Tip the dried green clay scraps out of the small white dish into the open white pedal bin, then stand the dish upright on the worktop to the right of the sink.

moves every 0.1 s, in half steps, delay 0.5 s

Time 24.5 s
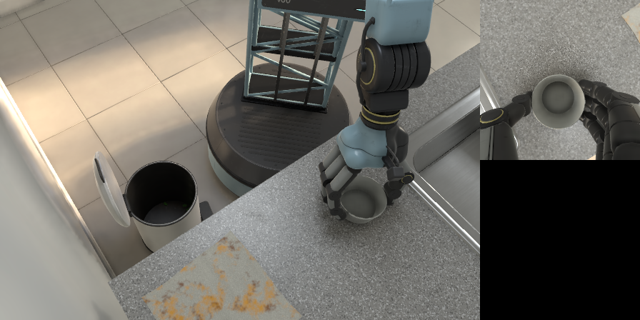C560 R558688338503594466400500492082t500443676i530542679m500549678r470539678e548533435

R497438510t500487500i500513499m500511500r500515500
R498426515t500489500i500512500m500511500r500513500
R498422522t500489500i500512500m500512500r500512500
R499426525t500489500i500511500m500511500r500511500
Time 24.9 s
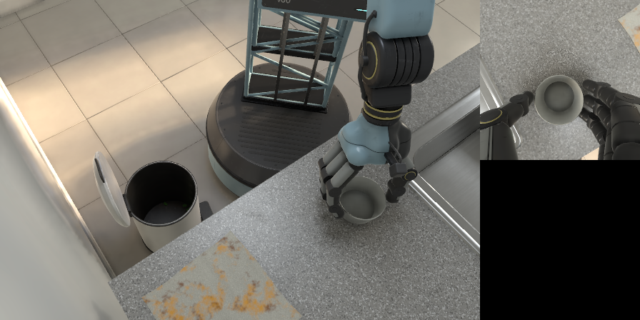C560 R558683338503594465400500493099t500435676i530555679m500558678r470553678e547531439

R497436524t500493500m500507500
R499454518t500497500
R499472513t500501500
R500488504t500502500
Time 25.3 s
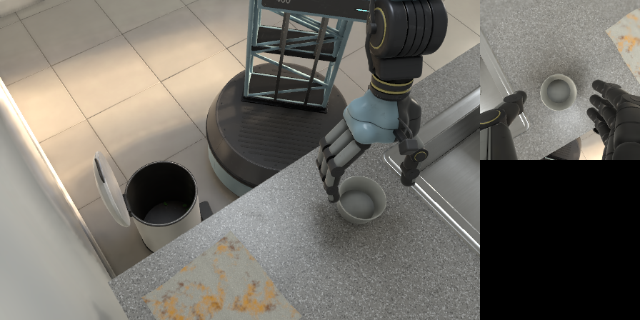C560 R558668342503594465400500493126t500422676i530571678m500572678r470571679e547526452

Rt500503500
R500500500
hold
hold
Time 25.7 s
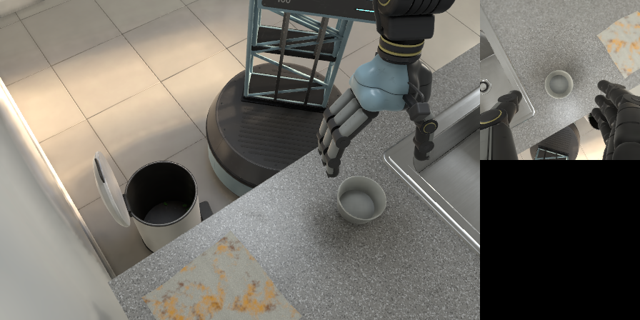C560 R558657346503594465400500493139t500416676i530578678m500578678r470578679e547523462

hold
hold
hold
hold
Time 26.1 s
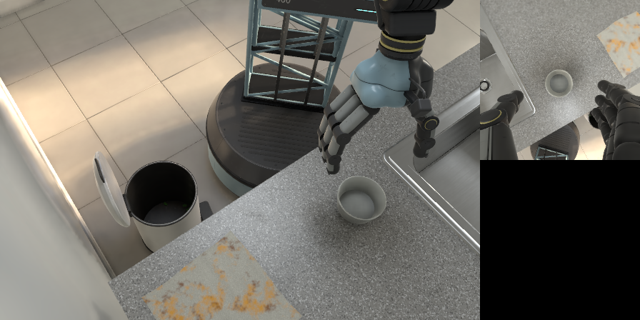C560 R558657346503594465400500492136t500419676i530578678m500578678r470578679e547523462

hold
hold
hold
hold
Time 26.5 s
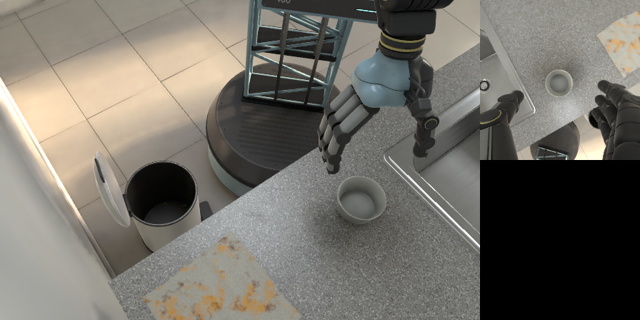C560 R558657346503594465400500492136t500419676i530578678m500578678r470578679e547523462

hold
hold
hold
hold
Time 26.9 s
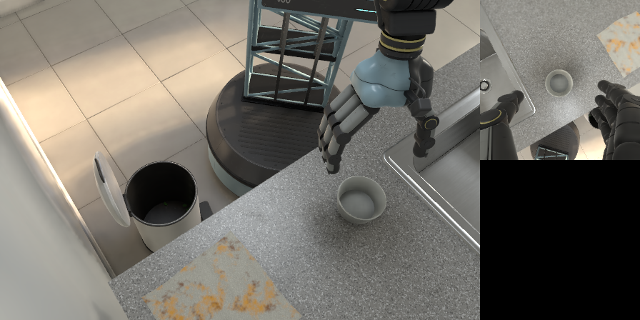C560 R558657346503594465400500492136t500419676i530578678m500578678r470578679e547523462

done
